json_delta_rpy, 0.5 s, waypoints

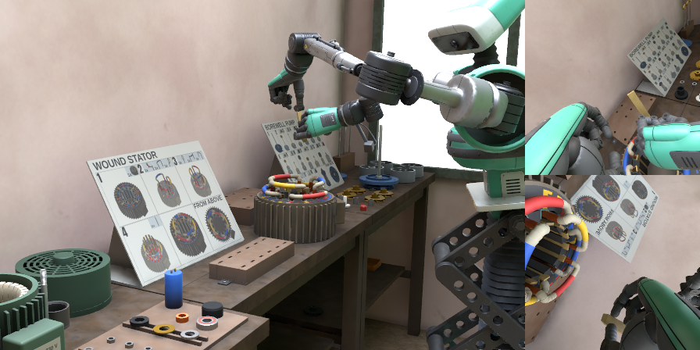R 530 -97 1021, 62 -70 -37, 73 68 -6, 3, tips 18 33 106, 19 59 108, 6 44 65, -10 42 58, -22 41 52. L 545 -6 1098, -7 -18 -98, -69 72 -8, 10, tips 17 -30 106, 18 -65 108, 6 -43 74, -10 -40 66, -21 -39 59. Base. Camera 260 1711 1250, 21 -96 -18, -98 -21 1

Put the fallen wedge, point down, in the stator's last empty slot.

{"right": {"position": {"x": -21.6, "y": -51.7, "z": 4.0}, "rotation": {"roll": -19.4, "pitch": -3.8, "yaw": -0.7}, "grip": 0.00, "thumb": {"thumb_x": -0.1, "thumb_y": 3.2, "thumb_z": -1.5}, "index": {"index_x": -0.4, "index_y": -3.0, "index_z": -1.7}, "middle": {"middle_x": 0.0, "middle_y": 0.1, "middle_z": 0.0}, "ring": {"ring_x": 0.3, "ring_y": -0.2, "ring_z": 0.2}, "little": {"little_x": 0.5, "little_y": -0.4, "little_z": 0.2}}, "left": {"position": {"x": -10.9, "y": -110.8, "z": 32.0}, "rotation": {"roll": -4.1, "pitch": 1.6, "yaw": -2.0}, "thumb": {"thumb_x": 0.0, "thumb_y": 0.2, "thumb_z": 0.1}, "index": {"index_x": 0.3, "index_y": 0.4, "index_z": -0.1}, "middle": {"middle_x": 0.0, "middle_y": 0.0, "middle_z": 0.1}, "ring": {"ring_x": 0.3, "ring_y": -0.6, "ring_z": 0.1}, "little": {"little_x": -0.1, "little_y": 0.0, "little_z": -0.2}}, "base": {"forward": 0.0, "left": -0.2, "turn_left": 0.1}}
